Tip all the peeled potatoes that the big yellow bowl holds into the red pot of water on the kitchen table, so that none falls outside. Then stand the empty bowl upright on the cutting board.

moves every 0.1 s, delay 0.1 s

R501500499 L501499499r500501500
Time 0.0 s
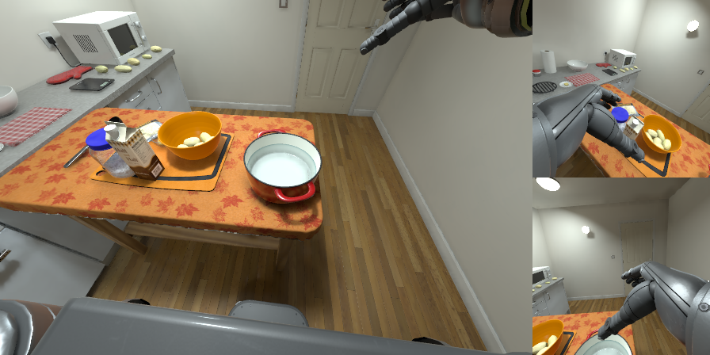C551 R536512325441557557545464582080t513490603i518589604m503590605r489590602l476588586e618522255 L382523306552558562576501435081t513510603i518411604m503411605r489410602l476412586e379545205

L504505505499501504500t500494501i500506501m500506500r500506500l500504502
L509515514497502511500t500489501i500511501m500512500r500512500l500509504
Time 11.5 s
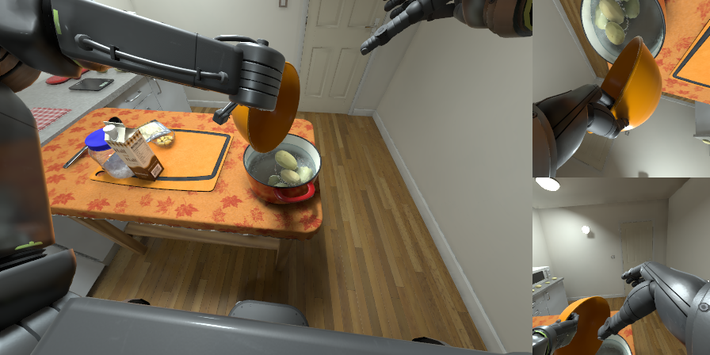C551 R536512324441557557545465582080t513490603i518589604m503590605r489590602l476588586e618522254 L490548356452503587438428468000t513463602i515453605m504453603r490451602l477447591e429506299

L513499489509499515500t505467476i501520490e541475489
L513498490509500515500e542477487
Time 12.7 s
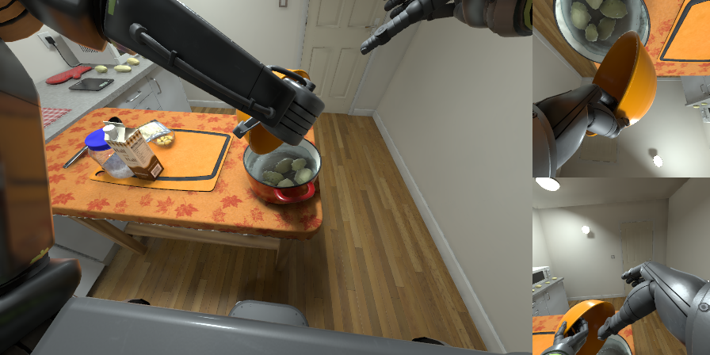C551 R536512324441557557545465582080t513490603i518589604m503590605r489590602l476588586e617522254 L496547352453481586457420459000t514464602i517454605m504454603r490452602l477448591e446495293

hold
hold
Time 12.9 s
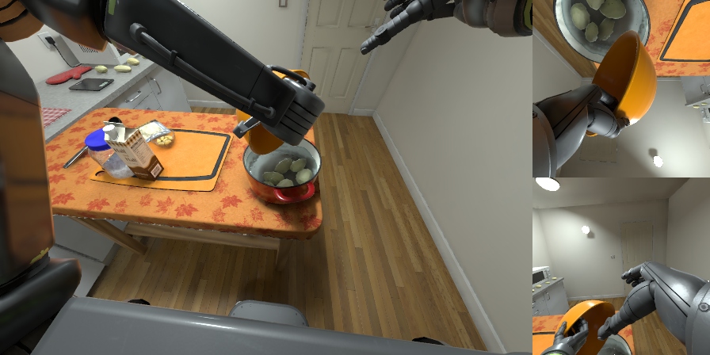C551 R536512324441557557545465582080t513490603i518589604m503590605r489590602l476588586e617522254 L496547353453481586457420459000t514464602i518454605m504454603r490452602l477448591e447495293

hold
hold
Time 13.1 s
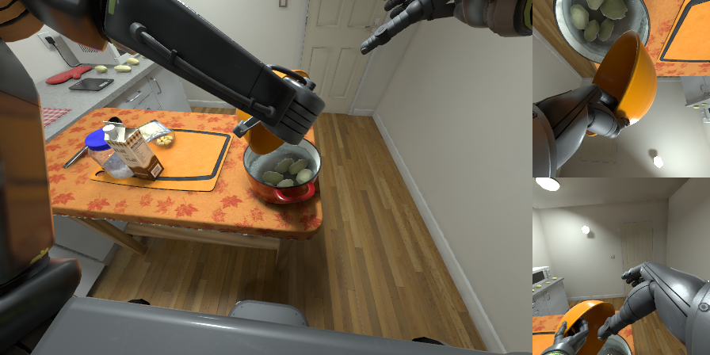C551 R536512324441557557545465582080t513490603i518589604m503590605r489590602l476588586e617522254 L496547353453481586457420459000t514464602i518454605m504454603r490452602l477448591e447496293

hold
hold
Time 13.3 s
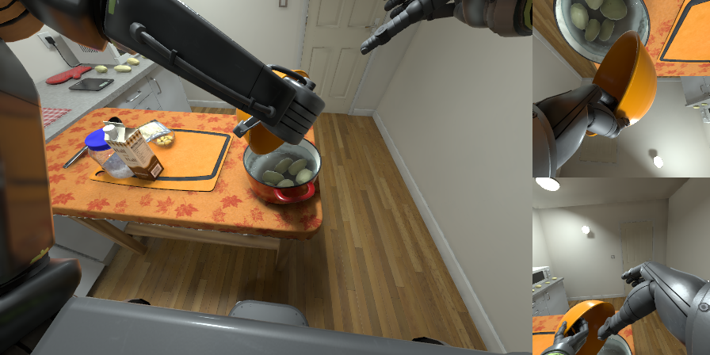C551 R536512324441557557545465582080t513490603i518589604m503590605r489590602l476588586e617522254 L496547353453481586457420459000t514464602i518454605m504454603r490452602l477448591e446496293

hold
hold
